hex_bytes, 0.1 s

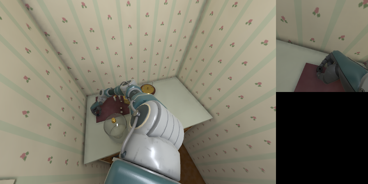R -363 758 394, 5 94 -34, -99 0 -13, 8, tips 15 29 124, 16 61 126, 7 44 66, -10 41 58, -21 40 53. Base. Head -73 49. Camera 790, 0 75 66, 100 0 0

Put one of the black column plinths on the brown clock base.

7E4752764817806816FFF7FF7E080D7FA82080D800800800800800800800800800800800800800800
